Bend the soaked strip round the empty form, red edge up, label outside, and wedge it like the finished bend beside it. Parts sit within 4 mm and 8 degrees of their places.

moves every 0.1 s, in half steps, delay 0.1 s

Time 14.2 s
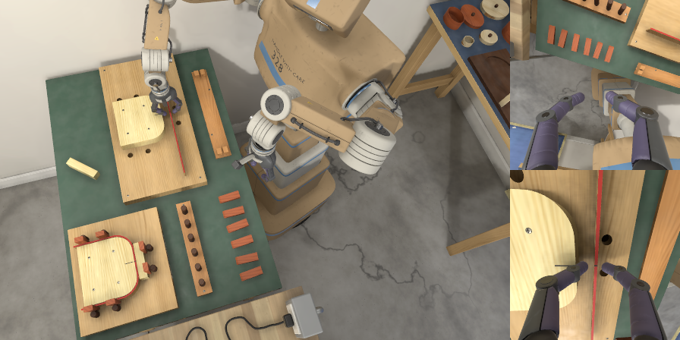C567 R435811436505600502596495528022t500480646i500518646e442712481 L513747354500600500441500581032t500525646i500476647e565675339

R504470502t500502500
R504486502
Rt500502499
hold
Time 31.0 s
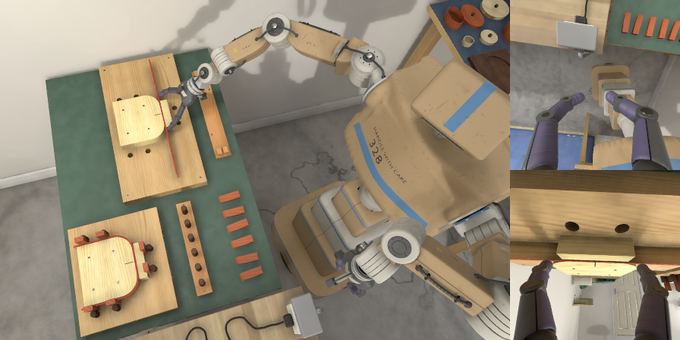C567 R433810437430568479529500404126t500426646i500574647e529733464 L567747282500600500455500589032t500524646i500476647e616675258

hold
R505484493502496499500t500505500i500494500
R505472485502494499500t500512500i500488500
R509470471503494497500t500512500i500488500
R515472456502492496500t500510500i500489500
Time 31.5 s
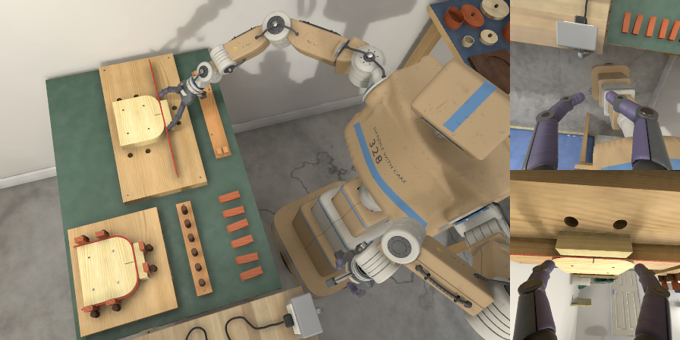C567 R433807434431569478531500405114t500434646i500565647e529731465 L568747282500600500455500589032t500524646i500476647e616675258

R519474439503490495500t500506500i500489500
R521476426505488493500t500505500i500489500
R522480418506488495500t500505500i500489500e480480467
R524482411503488495500t500506500i500489500
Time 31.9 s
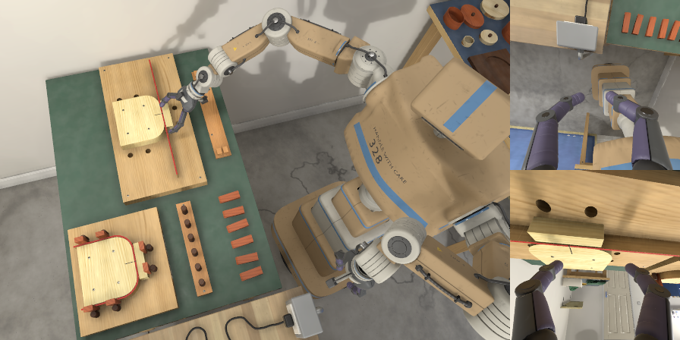C567 R436803423435572475537501407094t500443647i500554647e528728463 L568747282500600500455500589032t500524646i500476647e616675258

R525486413503488495500t500507500i500489500
R525488410503486495500t500508500i500489500
R525488410503486495500t500508500i500488500
R525490410503488495500t500508500i500488500
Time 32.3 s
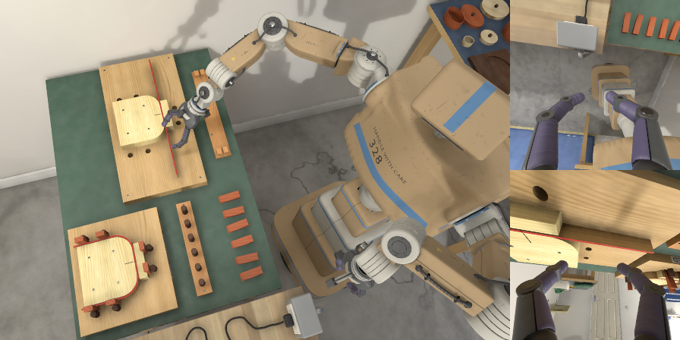C567 R441801401441575470547503412070t500452646i500539647e523725453 L568747282500600500455500589032t500524646i500476647e616675258

R525492410502488496500t500508500i500488500
R525492410502488496500t500508500i500488500
R527492408502486496500t500511500i500494500
R525494410502486496500t500512500i500495500e483492428
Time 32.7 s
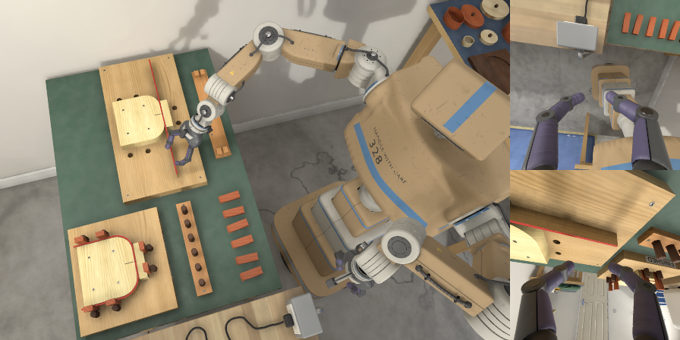C567 R446800384446577467554502416049t500461647i500527647e520725445 L568747282500600500455500589032t500524646i500476647e616675258

R525496413502486496500t500513500e486492425
R525496410502486496500t500503499i500493498e490502424
R525502415502486496500t500510496i500483494e494508426
R521504421502486496500t500503500i500501500
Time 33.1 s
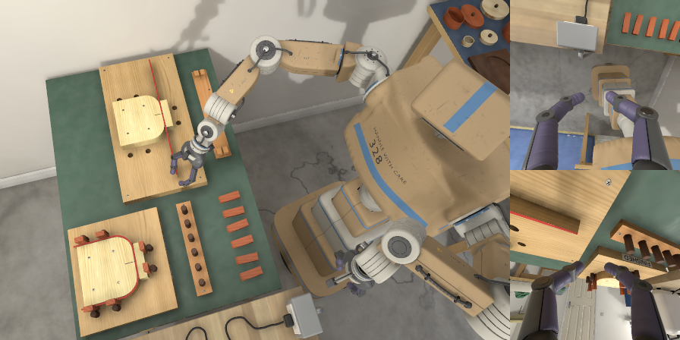C567 R450800364452580463563502422030t500475646i500521647e517723431 L568747282500600499455500589032t500524646i500476647e616675258

R518506435502488499500
R517510446502490499500
R514514461500490497500
R509516477499492498500
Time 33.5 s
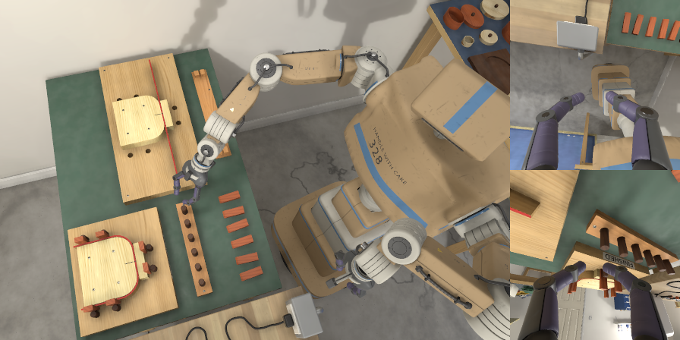C567 R455802348458581459571501429027t500478646i500521646e518726416 L568747281500600500455500589032t500524646i500476647e616675258

R505514488500494500500
R505510496
R504504499
hold
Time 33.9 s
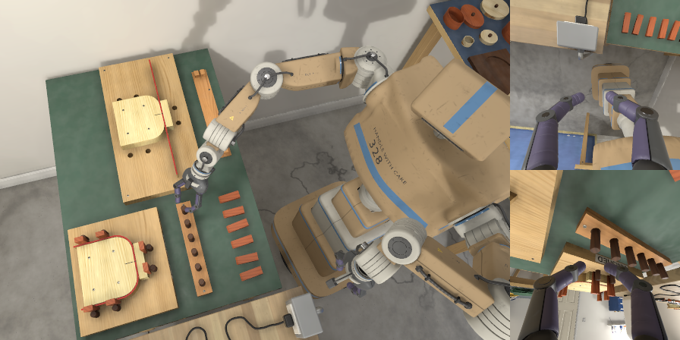C567 R455806345461582458573500432028t500478646i500522647e518728414 L568747281500600500455500589032t500524646i500476647e616675258

hold
R504498502
hold
hold
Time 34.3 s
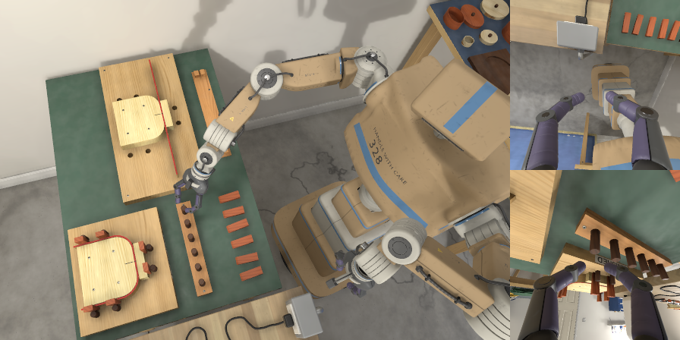C567 R455806345460582458573500432028t500478646i500522647e518728414 L568747281500600500455500589032t500524646i500476647e616675258

R505496503
hold
R503498503
R503498503
